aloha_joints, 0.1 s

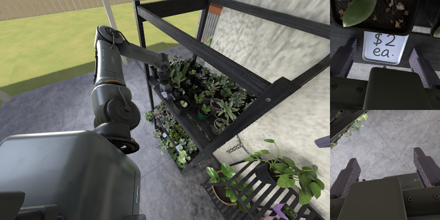R joints 155 -6 -140 65 79 101 -62, 389 51 987, 0 0 -100, 0 -100 0, 94. L joints 48 111 -83 99 -52 8 106, 217 684 475, 7 3 -100, 40 -91 0, 94. Torso joints 723. Base. Camera 166 72 1126, 4 57 -82, 100 -8 0
[0.839, 1.939, -1.440, 1.723, -0.901, 0.138, 1.849, 1.00, 2.712, -0.112, -2.447, 1.132, 1.386, 1.763, -1.079, 1.00, 0.723, 0.000, 0.000, 0.000]

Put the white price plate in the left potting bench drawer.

[0.838, 1.935, -1.444, 1.721, -0.895, 0.135, 1.851, 0.68, 2.713, -0.112, -2.447, 1.133, 1.386, 1.764, -1.079, 1.00, 0.723, 0.000, 0.000, 0.000]
